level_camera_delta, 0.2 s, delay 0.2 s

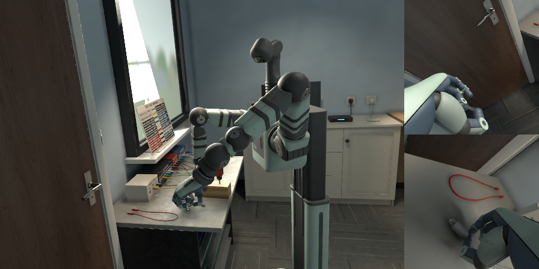R -142 738 1379, 0 100 0, -99 0 -15, 0, tips 15 31 91, 16 44 92, 5 37 54, -8 34 48. L -77 433 812, 0 99 17, 100 0 -2, 13, tips 14 -21 91, 14 -58 92, 6 -37 62, -8 -34 56. Base. Camera 739, -2 25 97, 100 8 0

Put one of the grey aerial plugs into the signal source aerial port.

R502499473494505500500t500506498i501494497m500500500r500501499 L500500500500500500501t500500500i500500500m500501499r499500501
